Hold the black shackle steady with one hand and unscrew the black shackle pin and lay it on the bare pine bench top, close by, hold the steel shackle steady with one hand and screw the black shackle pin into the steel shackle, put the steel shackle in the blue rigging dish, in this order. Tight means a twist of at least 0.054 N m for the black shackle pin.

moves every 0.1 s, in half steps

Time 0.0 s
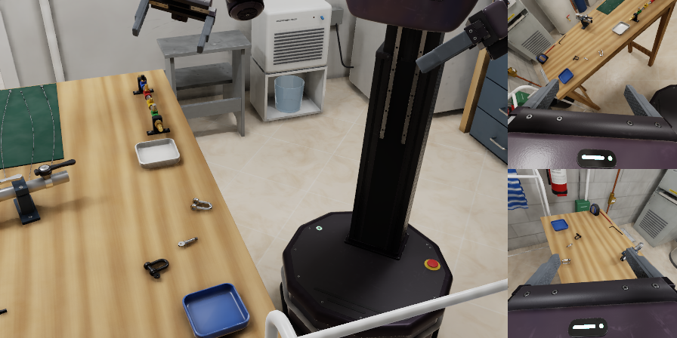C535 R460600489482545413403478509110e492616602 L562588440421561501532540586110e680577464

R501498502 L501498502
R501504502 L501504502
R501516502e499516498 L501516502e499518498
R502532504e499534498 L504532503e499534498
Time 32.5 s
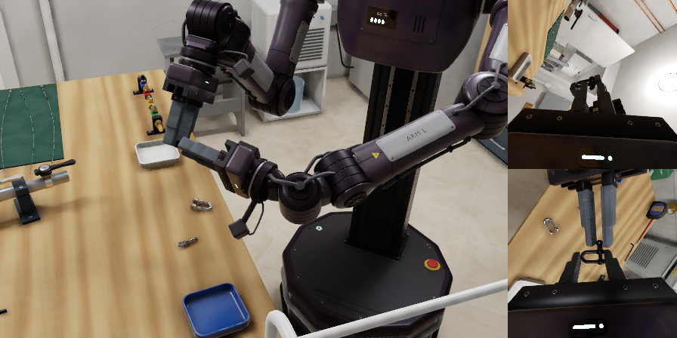C535 R466630448473583452469445422038e510647533 L470627444412486545492410457016e598612458

L504496503397482553500
L504498500398484555500
L503498501400484554500
L504498503399484552500
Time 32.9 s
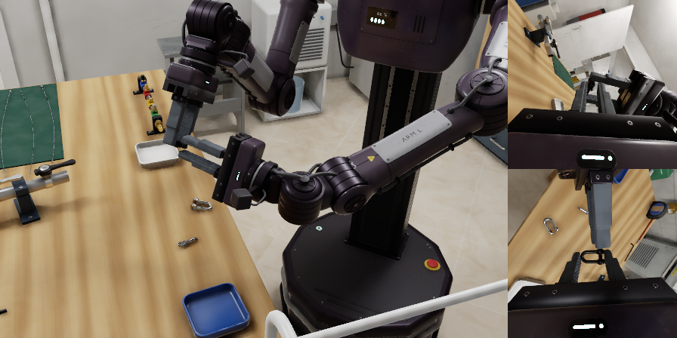C535 R466630448473583452469445422038e510647533 L470627444412486545531412535016e597611458

L502496504399484552500e468496517
L504496503398484555500
L505496504398484555500
L504496503400484554500
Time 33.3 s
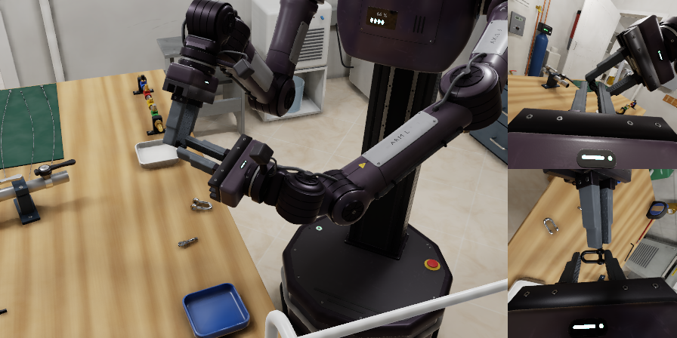C535 R466630448473583452469445422038e510647533 L470627444412486545547469583016e592610461

L504496503399484552500
L506496506397484553500e480510522
L505494504398484555500e492508511
L506496503398484555500e497506506
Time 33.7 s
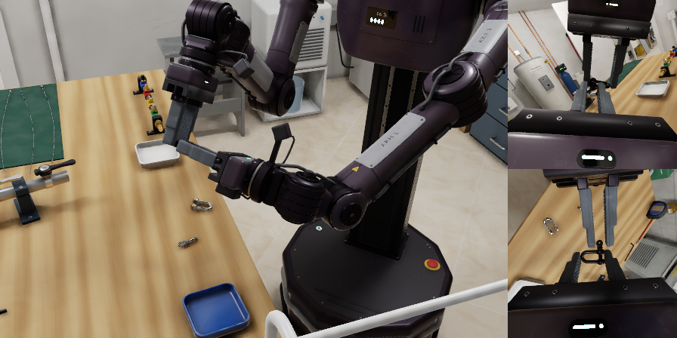C535 R466630449473583452469445422038e510647533 L470627444412486545531555578016e587611465

L506498503397484553500e494504506
L506496503397484553500
L505496504397484553500e484510520
L505498504406484548484e495504507
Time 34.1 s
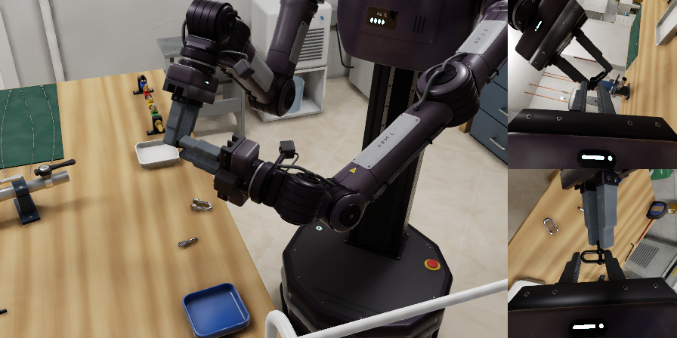C535 R466630448473583452469445422038e510647533 L470627444412486545492599514016e585613467

L506496503442490531500
hold
hold
hold
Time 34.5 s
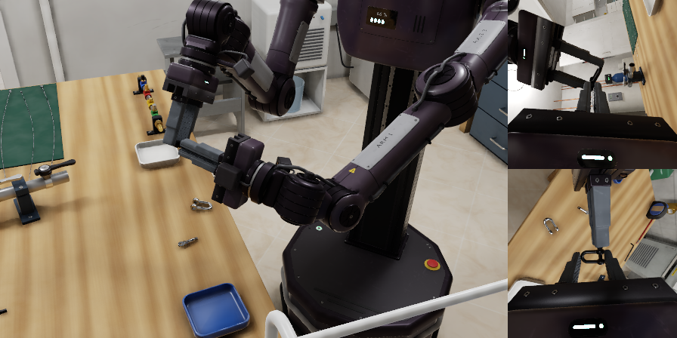C535 R466630448473583452469445422039e510647533 L470627444412486545474594478003e585613468

hold
L505494504507502496500
L505496504542506477500e516492480
L506496503581512456500
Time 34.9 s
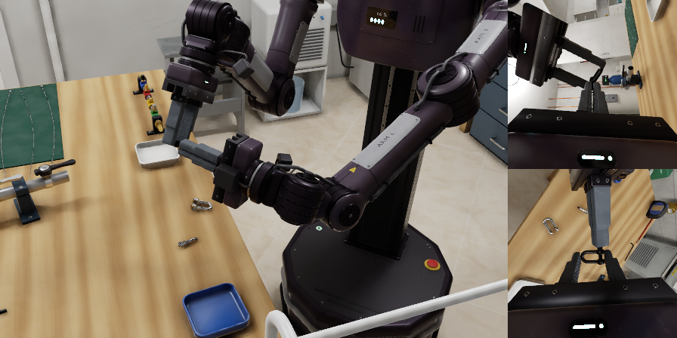C535 R466630449473583452469445422038e510647533 L470627444412486545481598493002e586612466

L508496502600516449500
L506494503604516449500
L505494504603516447500
L505494504601518448500
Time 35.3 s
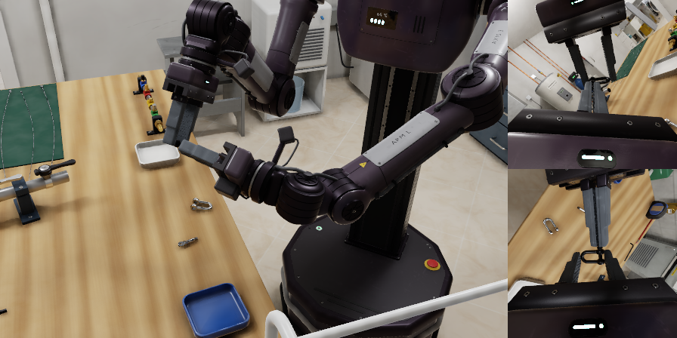C535 R466629448473583452469445422038e510647533 L470627444411487545521573564002e594609459

L505496504602516450500
L505496504602516450500
L505496502601516448500
L504494503601516448500
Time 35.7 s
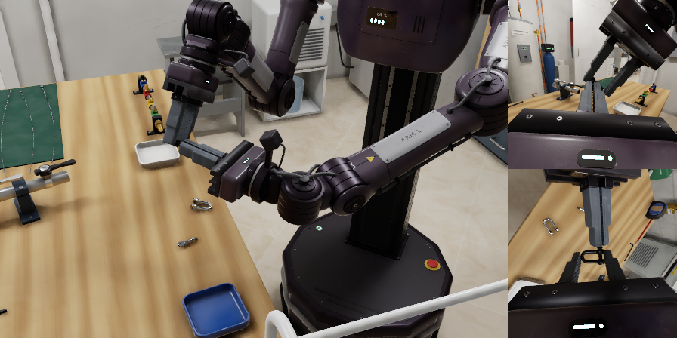C535 R466629448473583452469445422038e510647533 L470627444412487545546494589002e598611458

L504496503603516447500
L504496503603516447500
L504496503601516448500
L504496503601516448500
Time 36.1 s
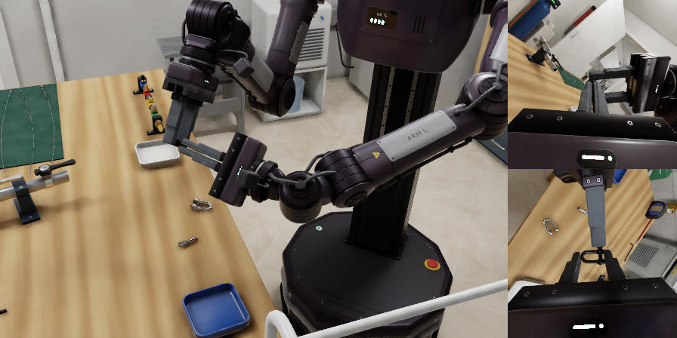C535 R466629448473583452469445423038e510647533 L470627444412486545536419546002e599613458

L503496501601516448500
L503496501601516448500
L504498503601516448500
L504498503601516448500
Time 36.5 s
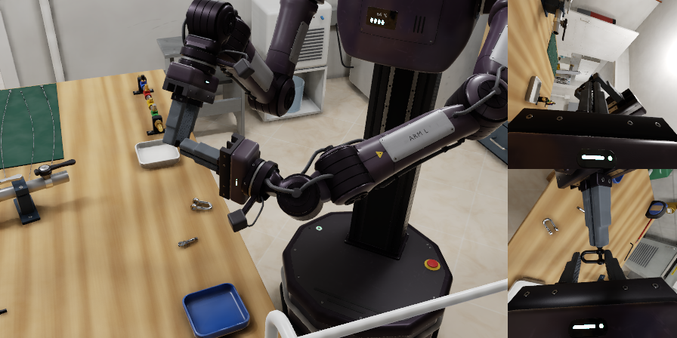C535 R466630448472583452469445423038e510647533 L470627444412486545499405470002e596614460

L504496503603516447500
L504496503603516447500
L504496503601516448500
L504496503601516448500
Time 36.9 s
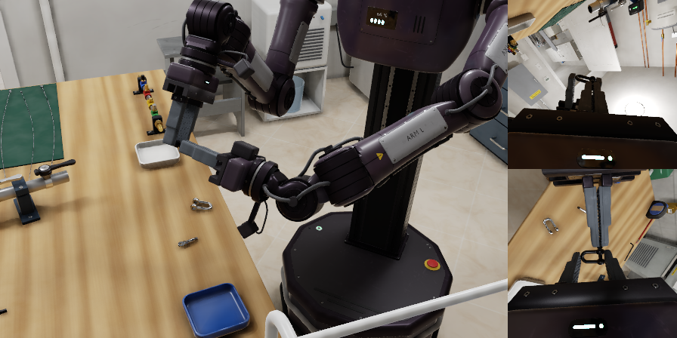C535 R466630448473583452469445422038e510647533 L470627444412486545466452419002e591612463

L504496503603516447500e466470514
L505496504603516447500e481482508
L506496503601516448500e495494503
L506496503601516448500e496496502
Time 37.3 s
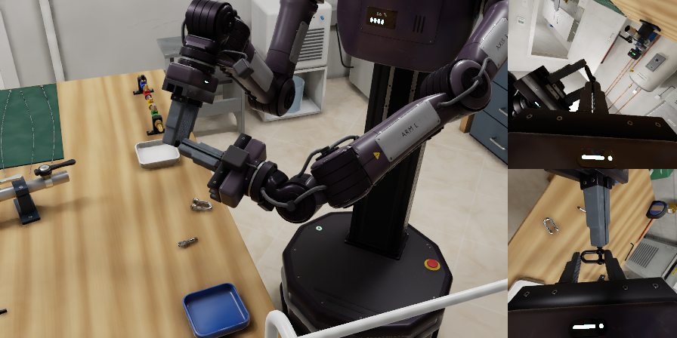C535 R466630449473583452469445422038e510647533 L470627444412486545454548425002e587609464

L506496503601516448500e496496502
L505496504596516451514e498498501
L505496504559510471500
L507496505519504490500
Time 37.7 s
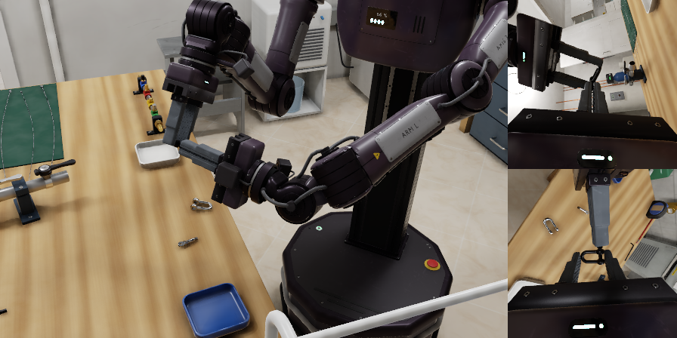C535 R466630448473583452469445422038e510647533 L470627444412486545473594477002e587609464

hold
L506496506500500500500
hold
hold
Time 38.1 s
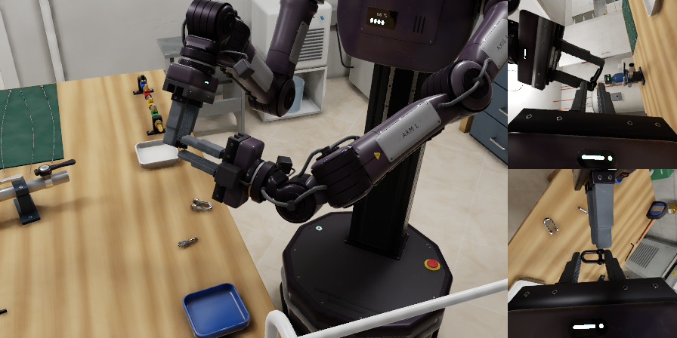C535 R466630448473583452469445422038e510647533 L470627444412486545474594478016e587609464

hold
L506498503456492524500
L506496503412486547500
L506498503399484552500
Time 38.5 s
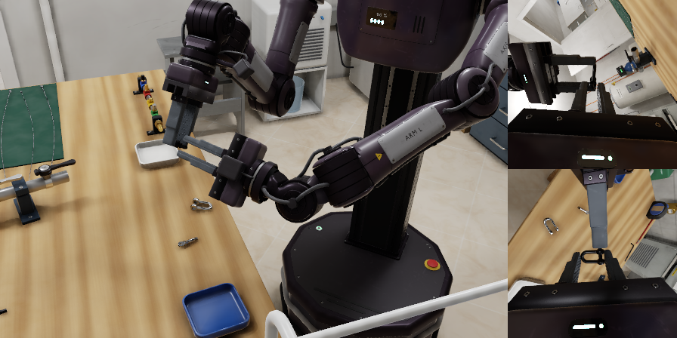C535 R466630448473583452469445422038e510647533 L470627444412486545459569440016e590612463

L505496504397484553500
L504498503397484553500
L505496502399484552500
L505496502400484554500
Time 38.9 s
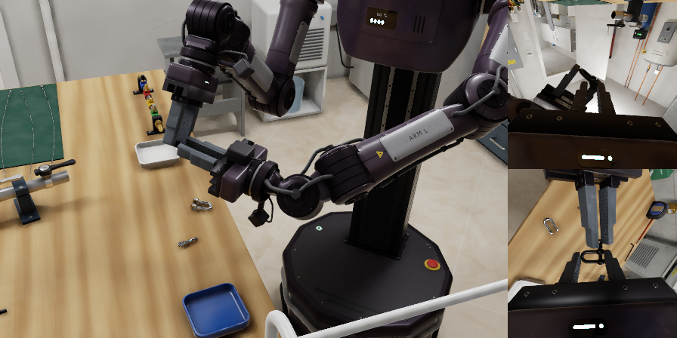C535 R466630448473583452469445422038e510647533 L470627444412487545456487411016e596614460

L504498503398484555500
L503498501398482555500
L503498501398482555500
L504498503399482552500
